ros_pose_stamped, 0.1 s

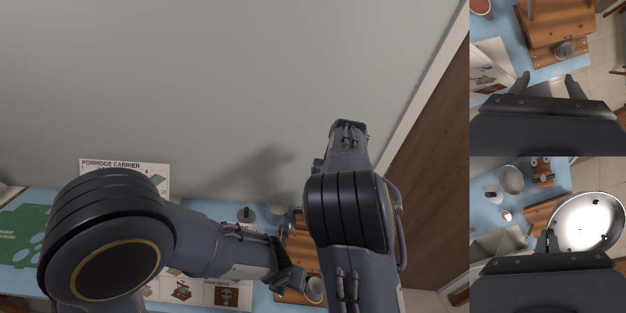R 530 -232 328, 0 0 -100, -21 -98 0, 3. L 322 -111 198, 24 -30 -92, -37 -91 20, 72. Base. Camera 63 9 802, 80 8 -59, 10 -100 0
right_pose: {position: {x: 0.5296, y: -0.2318, z: 0.3280}, orientation: {x: 0.994, y: -0.107, z: -0.001, w: 0.001}}
right_gripper: {position: 0.0032}
left_pose: {position: {x: 0.3220, y: -0.1107, z: 0.1976}, orientation: {x: 0.965, y: -0.171, z: 0.148, w: 0.130}}
left_gripper: {position: 0.0723}
base: {forward: 0.0000, left: 0.0000, turn_left: 0.000}

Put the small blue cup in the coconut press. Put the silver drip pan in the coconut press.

right_pose: {position: {x: 0.5274, y: -0.2320, z: 0.3296}, orientation: {x: 0.994, y: -0.107, z: 0.000, w: 0.001}}
right_gripper: {position: 0.0000}
left_pose: {position: {x: 0.3199, y: -0.1107, z: 0.1983}, orientation: {x: 0.965, y: -0.171, z: 0.149, w: 0.129}}
base: {forward: 0.0320, left: 0.0125, turn_left: 0.000}
